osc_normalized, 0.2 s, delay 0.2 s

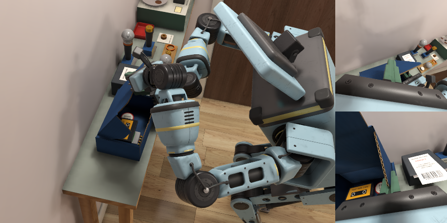R 639 24 109, 91 -3 -41, -3 -100 -1, 2. L 640 138 293, 66 -47 -59, -57 -82 0, 0. Base. Camera 426 944 1093, 7 -65 -76, -98 -19 7

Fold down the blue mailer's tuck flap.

[0.000, 0.000, 0.000, 0.000, 0.000, 0.000, 0.99, -0.088, 0.000, -0.158, 0.000, 0.000, 0.000, 1.00, 0.000, 0.000, 0.000]
